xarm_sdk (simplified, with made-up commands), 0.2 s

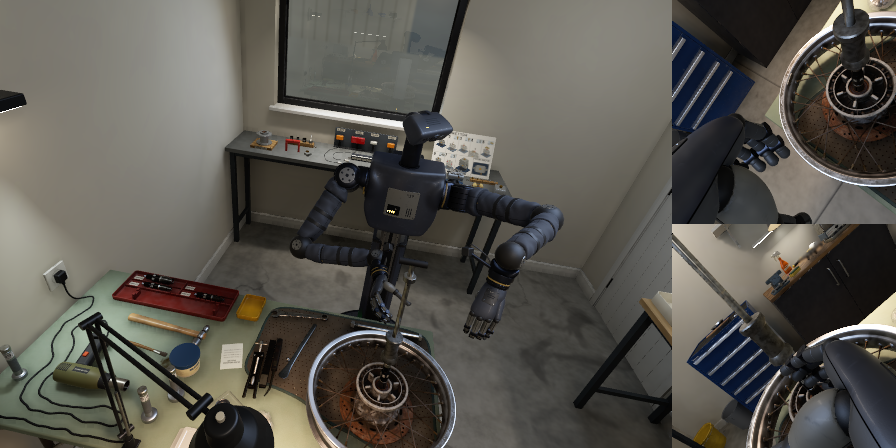R 515 36 297, 59 78 -23, 80 -60 0, 82, tips 15 -3 125, 21 92 126, 4 95 125, -13 96 122, -28 95 107. L 601 237 397, -27 8 -96, -90 35 28, 57, tips 15 -11 124, 21 -83 125, 4 -83 125, -12 -83 122, -27 -86 109. Base. Camera 1415 -92 1157, -84 -10 -54, -18 98 11
right.set_servo_cartesian([514.6, 36.4, 297.2, 180.0, -76.5, 52.9])
right.set_gripper_position(724)
right.move_thumb(15.1, -3.1, 124.7)
right.move_index(20.9, 92.2, 125.9)
right.move_middle(4.1, 95.1, 125.5)
right.move_ring(-12.8, 95.5, 121.9)
right.move_little(-27.8, 94.9, 107.1)
left.set_servo_cartesian([601.3, 236.9, 396.7, 163.8, -1.1, -110.9])
left.set_gripper_position(507)
left.move_thumb(15.1, -10.6, 124.2)
left.move_index(20.8, -82.8, 125.5)
left.move_middle(3.9, -82.9, 125.1)
left.move_ring(-12.4, -83.1, 121.6)
left.move_little(-27.3, -85.6, 108.9)
base.move(0.0, 0.0, 0.0)

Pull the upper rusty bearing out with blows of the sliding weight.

right.set_servo_cartesian([548.8, 17.2, 304.7, 180.1, -80.0, 50.5])
right.set_gripper_position(691)
right.move_thumb(15.1, 0.3, 124.6)
right.move_index(20.9, 91.8, 126.0)
right.move_middle(4.1, 92.1, 125.5)
right.move_ring(-12.8, 92.7, 122.1)
right.move_little(-27.8, 93.9, 107.7)
left.set_servo_cartesian([590.2, 230.4, 332.2, 165.9, -1.4, -122.9])
left.set_gripper_position(503)
left.move_thumb(15.1, -11.1, 123.9)
left.move_index(20.7, -82.9, 125.3)
left.move_middle(3.8, -82.9, 124.9)
left.move_ring(-12.4, -83.3, 121.4)
left.move_little(-27.3, -85.8, 109.7)
